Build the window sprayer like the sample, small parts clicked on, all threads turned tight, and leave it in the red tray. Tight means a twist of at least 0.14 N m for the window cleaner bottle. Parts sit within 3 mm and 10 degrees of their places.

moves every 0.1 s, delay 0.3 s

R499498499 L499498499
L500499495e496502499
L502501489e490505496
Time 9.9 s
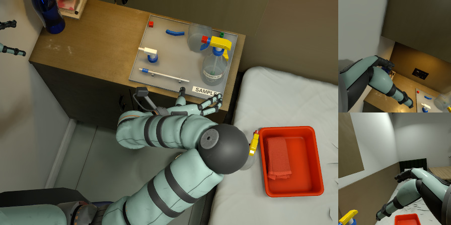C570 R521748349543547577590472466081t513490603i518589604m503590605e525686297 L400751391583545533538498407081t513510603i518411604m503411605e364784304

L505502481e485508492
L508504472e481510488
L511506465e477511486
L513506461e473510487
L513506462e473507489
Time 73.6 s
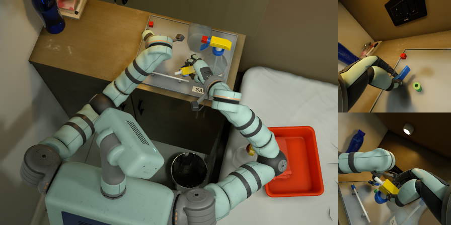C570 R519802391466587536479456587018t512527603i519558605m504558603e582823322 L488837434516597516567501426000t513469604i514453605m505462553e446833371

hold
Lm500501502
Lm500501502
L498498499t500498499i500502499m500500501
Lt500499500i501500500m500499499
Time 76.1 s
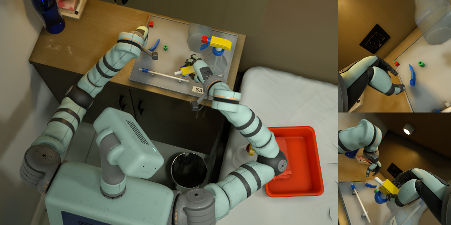C570 R519802391466587536479456587018t512527603i519558605m504558603e582823322 L481826429504600505477506403017t512481605i513440606m506464562e424833380

L498501497503532499500
L499502497504532499500e497506497
L500502497505532499500
L500503497506532499500
L500503498508531499500
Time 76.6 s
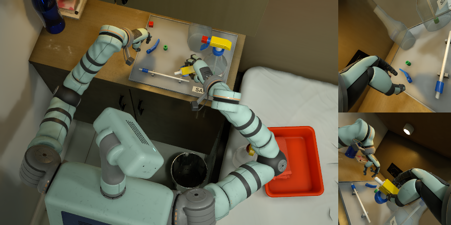C570 R519802391466587536479456587018t512527603i519558605m504558603e582823322 L479826427506600507424509435017t512481605i513440606m506464562e414835381

L501503499509531499500e508499500
L502502499509531499500
L503502500510531500500
L503503501512530500500
L504503502513530500500
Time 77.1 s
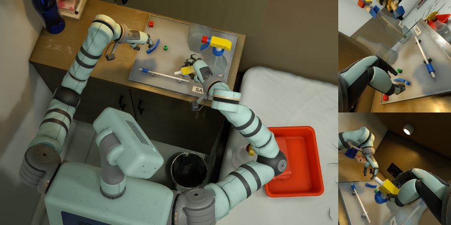C570 R519802391466587536479456587018t512527603i519558605m504558603e582823322 L480828427514598514401515492017t512481605i513440606m506464562e414836381

L504502503513528501500e516487503
L504501503513526501500
L503500503512521501500
L502499502509515501500
L501499501505509501500
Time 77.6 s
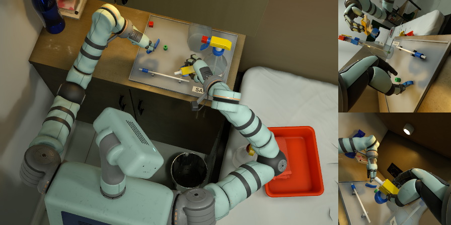C570 R519802391466587536479456587018t512527603i519558605m504558603e582823322 L483831428525594524414510550017t512481605i513440606m506464562e419831382

hold
L498498499501500500500
hold
hold
L501504500500501500500t500498500i500503500
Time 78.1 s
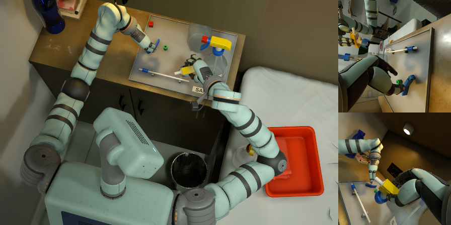C570 R519802391466587536479456587018t512527603i519558605m504558603e582823322 L485831430530591529430501571017t512481605i513440606m506464562e423826383

L503511502500503500500t501495499i501505499
L504515504501503500500t500498500i500503500
L505517504501502500500t500498500i500502500
L504514503t500495499i500505499m500500499
L502509502t500501500i500501500m500500501
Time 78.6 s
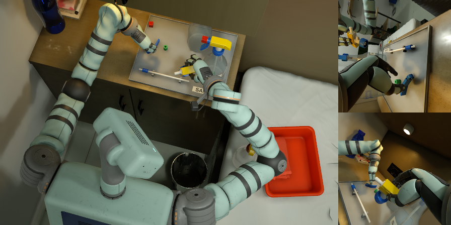C570 R519802391466587536479456587018t512527603i519558605m504558603e582823322 L485834431531591529431500573014t513479604i513442605m506464562e424827383

Lt500496499i500504499m500499500
Lt500501501i500499501m500500501
Lt500498500i500502500
Lt500501501i500498501
Li500499500
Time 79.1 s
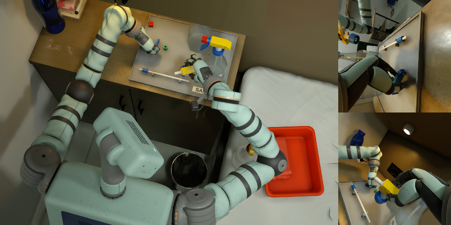C570 R519802391466587536479456587018t512527603i519558605m504558603e582823322 L488841433531590529433500574009t513476604i513446605m506464562e426828382

Lt500501500
hold
L500497499
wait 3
R495503503497499499500 L499499498t500495500i500505500
R489510507494499498500
R483517513491499497500 L499499499i500505500
